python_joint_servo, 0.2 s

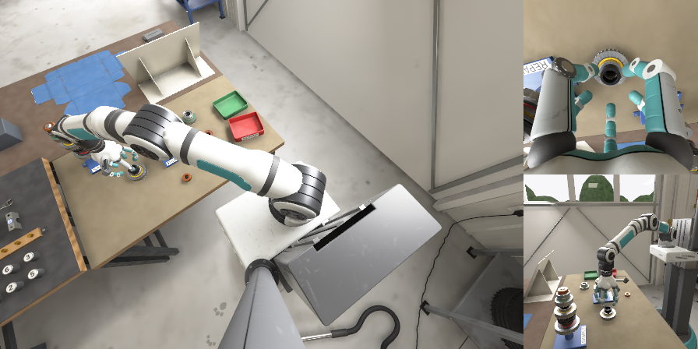R joints -40 67 49 0 64 14, 611 468 897, 0 0 -100, 90 44 -1, 66, tips 0 -41 146, 39 -13 147, 24 33 147, -24 33 147, -39 -13 147. Torso joints 723. Base. Camera -8 159 1644, 32 -21 -92, -53 -85 0
arm.servo_j([-0.704, 1.168, 0.855, 0.000, 1.120, 0.246])
arm.gripper.move(0.066)
arm.move_thumb(0.000, -0.041, 0.146)
arm.move_index(0.039, -0.013, 0.147)
arm.move_middle(0.024, 0.033, 0.147)
arm.move_ring(-0.024, 0.033, 0.147)
arm.move_little(-0.039, -0.013, 0.147)
torso.move(0.723)
base.move(0.000, 0.000, 0.000)

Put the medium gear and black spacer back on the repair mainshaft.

arm.servo_j([-0.703, 1.192, 0.854, 0.000, 1.094, 0.245])
